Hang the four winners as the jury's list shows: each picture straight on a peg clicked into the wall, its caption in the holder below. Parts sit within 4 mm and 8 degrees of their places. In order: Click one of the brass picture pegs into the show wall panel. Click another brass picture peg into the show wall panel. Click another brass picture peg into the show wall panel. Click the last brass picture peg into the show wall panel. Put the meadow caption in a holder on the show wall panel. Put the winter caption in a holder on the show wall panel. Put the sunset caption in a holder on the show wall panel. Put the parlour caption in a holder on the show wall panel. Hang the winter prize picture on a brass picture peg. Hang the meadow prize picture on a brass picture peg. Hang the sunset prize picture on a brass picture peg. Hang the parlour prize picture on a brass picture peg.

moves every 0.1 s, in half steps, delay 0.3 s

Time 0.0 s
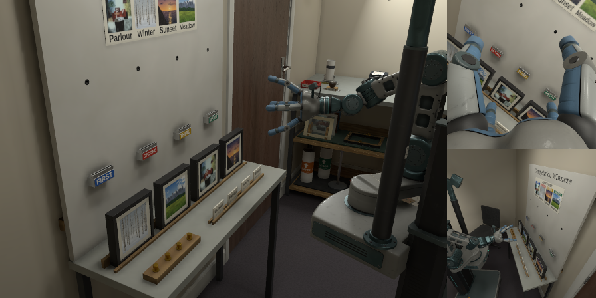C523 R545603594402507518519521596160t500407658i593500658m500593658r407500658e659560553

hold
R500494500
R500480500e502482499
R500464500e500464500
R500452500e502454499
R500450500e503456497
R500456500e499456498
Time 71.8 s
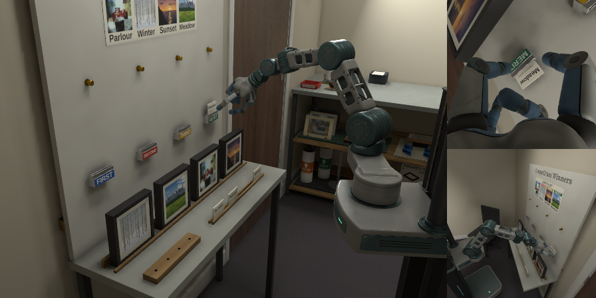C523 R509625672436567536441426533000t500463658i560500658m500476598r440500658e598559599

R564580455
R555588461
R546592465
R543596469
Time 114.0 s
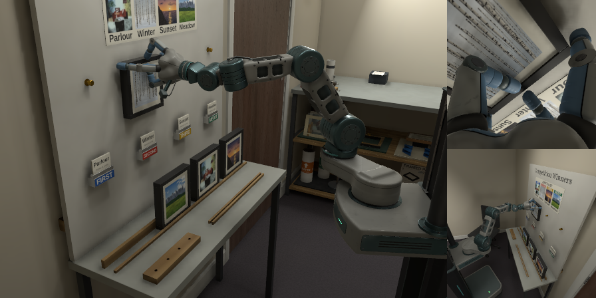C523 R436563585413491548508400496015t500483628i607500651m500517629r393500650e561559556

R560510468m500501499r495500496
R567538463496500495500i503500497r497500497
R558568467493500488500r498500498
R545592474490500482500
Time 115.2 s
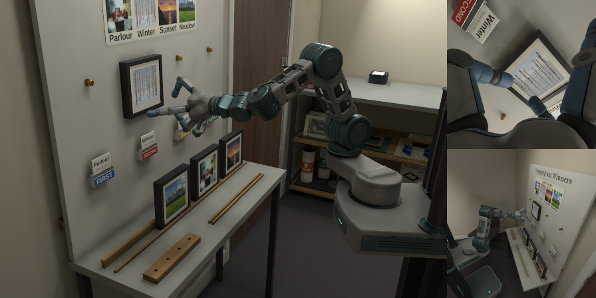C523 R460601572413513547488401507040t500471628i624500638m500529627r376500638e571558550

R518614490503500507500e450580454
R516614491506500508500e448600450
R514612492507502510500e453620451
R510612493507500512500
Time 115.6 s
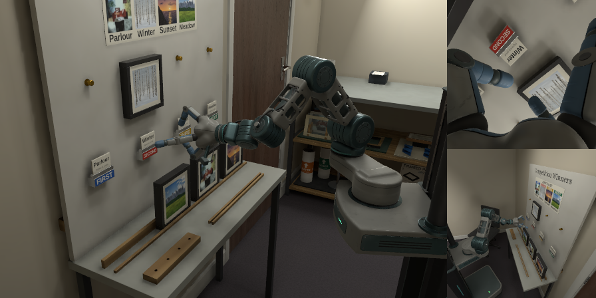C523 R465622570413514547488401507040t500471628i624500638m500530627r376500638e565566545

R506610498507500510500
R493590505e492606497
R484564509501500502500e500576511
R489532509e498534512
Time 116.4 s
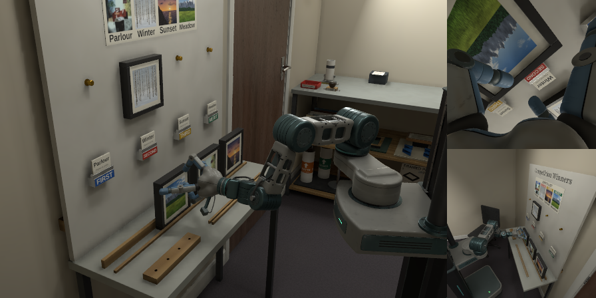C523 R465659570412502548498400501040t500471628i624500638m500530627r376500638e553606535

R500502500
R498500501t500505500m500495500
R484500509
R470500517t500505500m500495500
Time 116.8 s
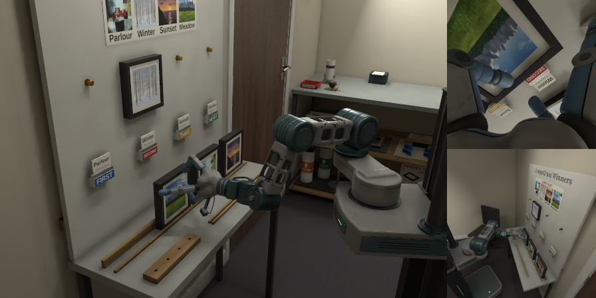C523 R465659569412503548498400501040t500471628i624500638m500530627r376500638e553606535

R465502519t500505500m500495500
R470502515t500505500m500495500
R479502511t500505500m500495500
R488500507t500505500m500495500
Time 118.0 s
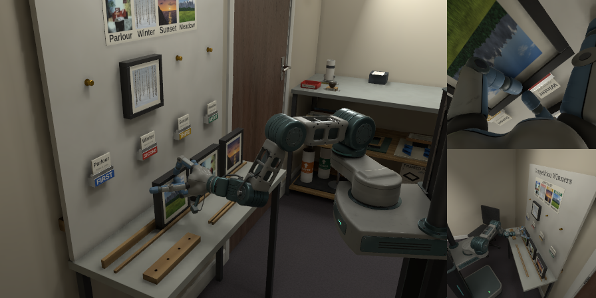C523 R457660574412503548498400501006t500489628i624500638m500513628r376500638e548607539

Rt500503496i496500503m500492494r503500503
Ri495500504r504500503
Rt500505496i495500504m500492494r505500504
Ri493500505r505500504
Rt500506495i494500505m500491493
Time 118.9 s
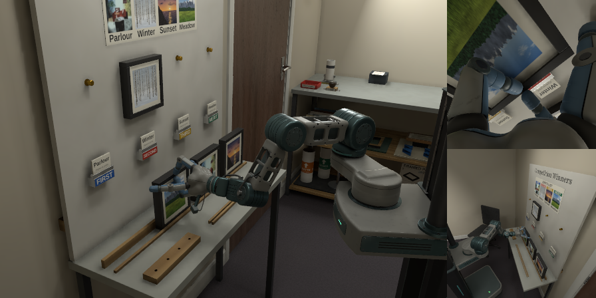C523 R457660574412503548498400501005t500489628i615500645m500513628r383500644e548607539

Rt500507493i497500502m500489490r504500503
hold
Rt500508493i496500502m500488489r503500502
Rr505500503
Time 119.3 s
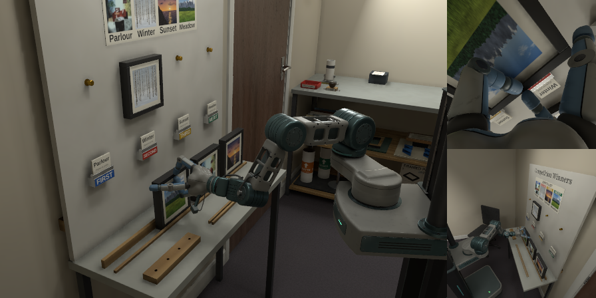C523 R457660574412503548498400501005t500489628i610500649m500513628r388500647e548607539

Rt500508492i496500502m500487488r505500503
R500498500t500509492i495500503m500486487r504500503
R500482500
R500464500t500509491i494500503m500486486r506500503
R500446500t500510490m500485485r507500504
R500436500i493500504r508500504
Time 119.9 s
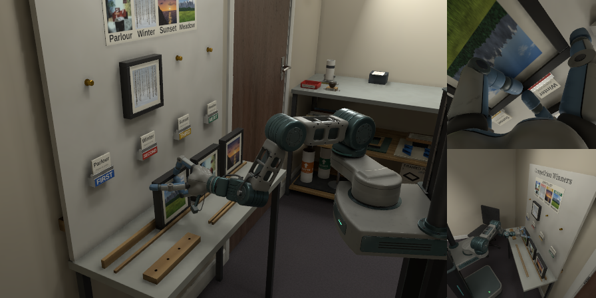C523 R457660574412503548498400501005t500489629i606500651m500513629r392500650e548607539

R500420500
R500404500
R502394499i492500504m500485483
R502390499
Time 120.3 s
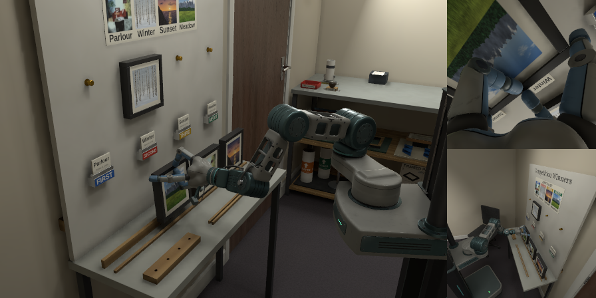C523 R457650574412503548498400501005t500489629i606500651m500513629r393500651e550598540

R500388500
R501390502
R507392512
R515398526
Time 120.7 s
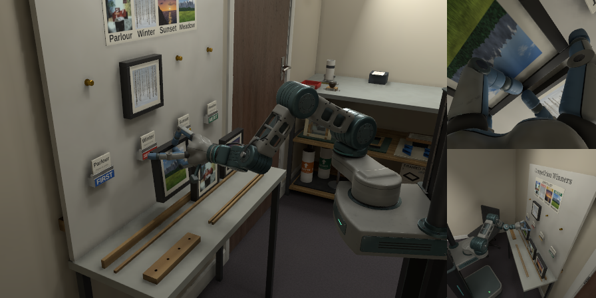C523 R457629574412503548497400501005t500489629i605500652m500513629r394500651e557580543

R528416551501500502500
R537434571
R543448586501500502500
R547454589
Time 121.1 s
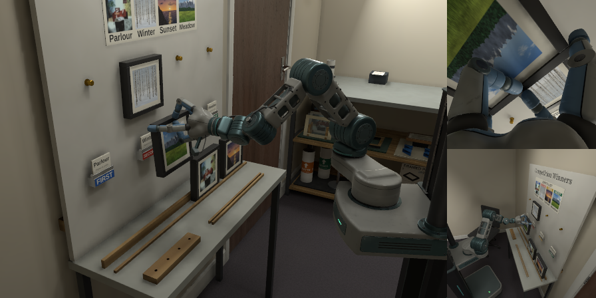C523 R459607576412503548497400501005t500489629i605500652m500513629r394500651e567565550

R547460591501500502500
R547460591
R547460591501500502500
R547458591501500502500
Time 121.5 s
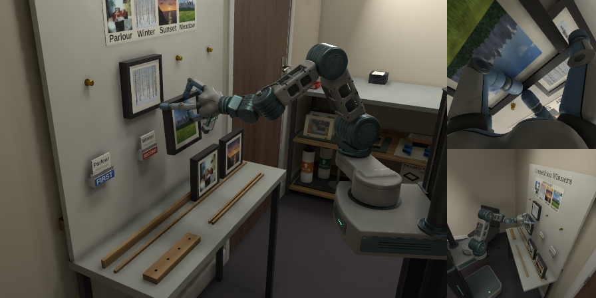C523 R469594595412501548499400500005t500489629i605500652m500513629r394500651e583555563

R547458591501500502500
R547458591501500502500
R547458591
R547458591501500502500
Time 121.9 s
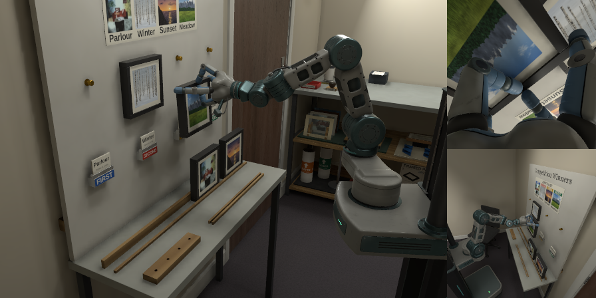C523 R477587612412500548500400500005t500489629i605500652m500513629r394500651e594552570

R547460591
R547458589501500502500
R547458589
R547460589501498502500
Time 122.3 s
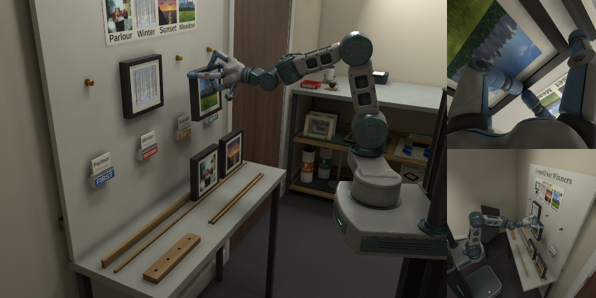C523 R487578631413499548501400499005t500489629i605500652m500513629r394500651e605550575

R547460591t500510491m500484482r506500503
R547460591501500502500e519512540
R545458590
R538460588501500502500
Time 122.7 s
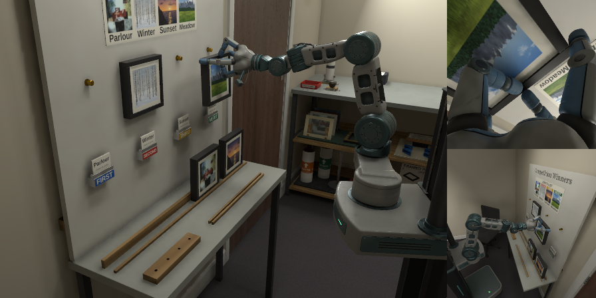C523 R498569652412497548502400499005t500489629i605500652m500513629r394500651e612551582

R501468580501500502500
R463476566
R447484544
R453490529
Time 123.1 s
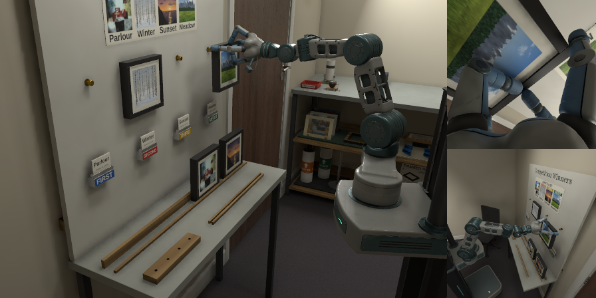C523 R506561669412497548503400498005t500489629i605500652m500513629r394500651e614553589

R475494513
hold
R499498498
hold
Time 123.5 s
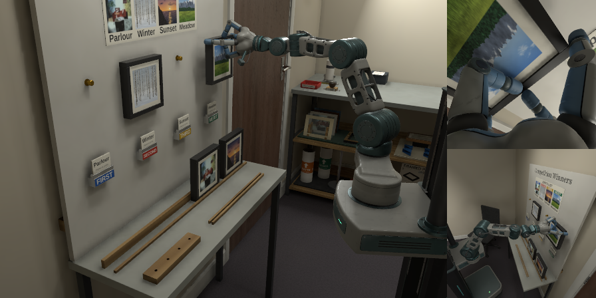C523 R498558680412496548503400498005t500489629i605500652m500513629r394500651e604558598

hold
R489500505501500502500
R480500509502498504500
R473500514
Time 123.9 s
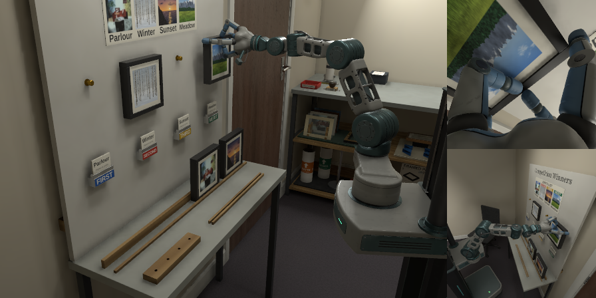C523 R496558681412496548504400498005t500489629i605500652m500513629r394500651e603559598

R476500515
R482500510
R487500505
R493502503
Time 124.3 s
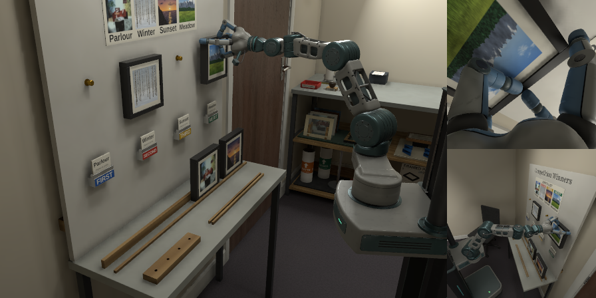C523 R493558683412494547505400498005t500489629i605500652m500513629r394500651e600561601

R496506502
R498512501
R498518501t500509492m500484481r505500503
R498520501
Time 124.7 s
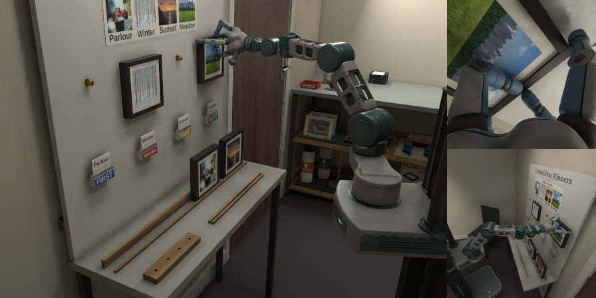C523 R490558684412494547505400498005t500489629i605500652m500513629r394500651e597562603

R498518501
R498514501
R498510501
hold
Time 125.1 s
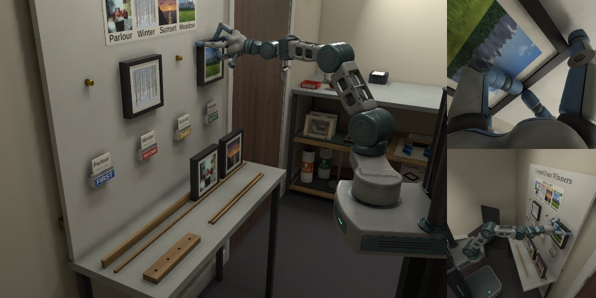C523 R490561684412494547505400497005t500489629i605500652m500513629r394500651e597563603

hold
R499502498t500507494i495500503m500487486r504500502
R502500499t500502498i498500501m500495495r501500501
Rt500499500i499500500m500501500r500500501
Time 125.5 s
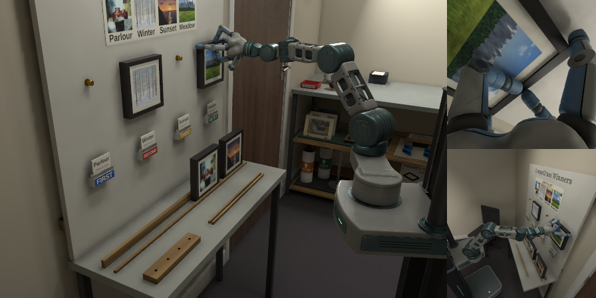C523 R490563684412494547505400497005t500489629i605500652m500513629r394500651e597563603

Rt500496500i499500500m500504500r501500500
R501500497t500494500m500506500r501500500
R503500497t500484499i506500497m500516499r495500497
R508500494t500485499i512500492r488500492
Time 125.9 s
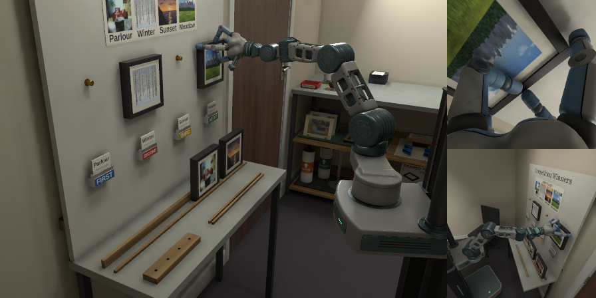C523 R490563684412494547505400497007t500488629i605500651m500514629r392500650e597563603

R518500490i512500492r488500492
R541500478i511500492m500504499r489500491
R560508468
R567536463498500494500i506500495r496500496
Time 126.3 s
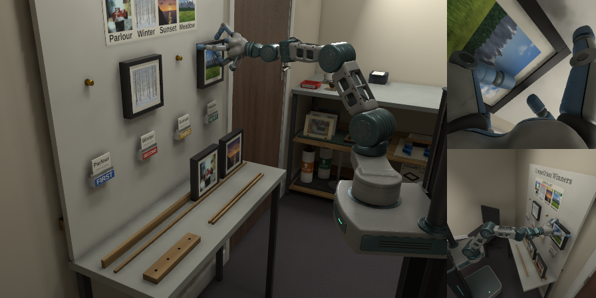C523 R492563683412494547505400498038t500472628i614500646m500528628r383500644e599562602

R558568467495500489500i504500496r498500498
R545594474493500483500i503500497e539498485
R537604480490500482500
R535606481490500482500
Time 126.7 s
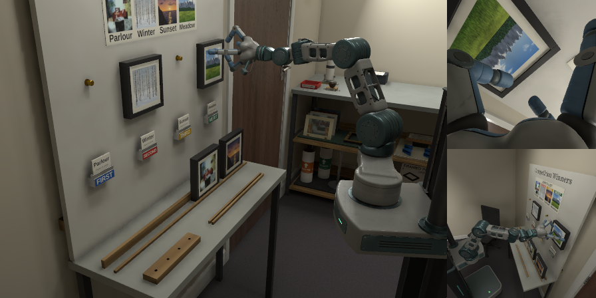C523 R503568677412497548503400498040t500470628i622500640m500530628r377500639e607558597

R531606480491498484500
R530608483493500488500
R530608485494500492500
R524610485
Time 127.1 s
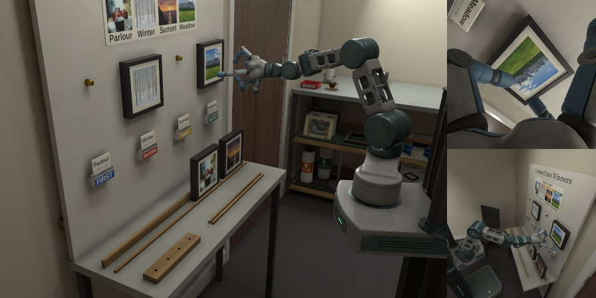C523 R511590672413510548491400504040t500470628i623500638m500530628r377500638e614557594

R523610488
R519612490502500504500
R517612488503500507500e487572547
R516614491505500511500
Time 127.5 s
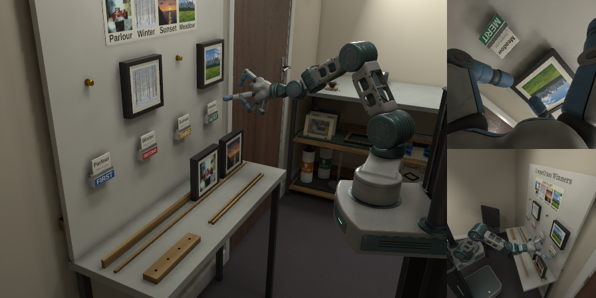C523 R517613669413515548486401507040t500470628i623500638m500530628r377500638e614560597

R517612493507500512500
R511612495507500510500
R504608498504498509500
R493588503503498507500
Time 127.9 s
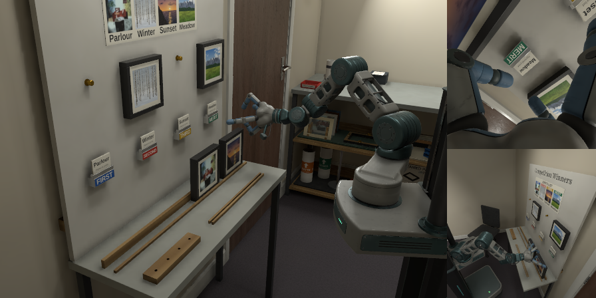C523 R521637667413509548492400505040t500470628i623500638m500530628r377500638e611574607

R483564507
R484534504
R494512502
hold
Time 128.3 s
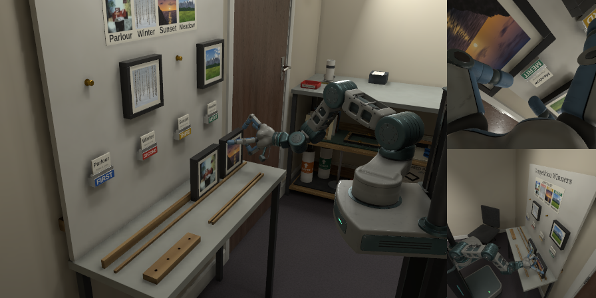C523 R521657667412503548498400501040t500470628i623500638m500530628r377500638e609598615

hold
hold
hold
R484500509t500505500m500495500
R470500517
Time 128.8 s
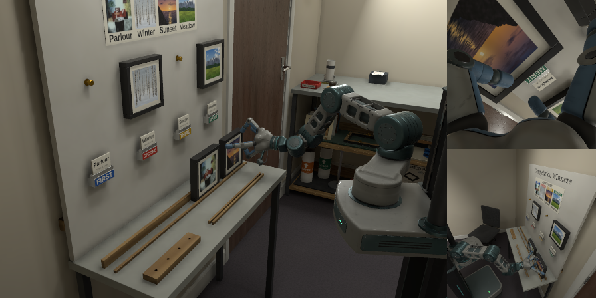C523 R519660668412503548498400501040t500470628i623500638m500530628r377500638e607602617

R464502518t500505500m500495500
R470500515t500505500m500495500
R481500512t500505500m500495500
R488500507t500505500m500495500
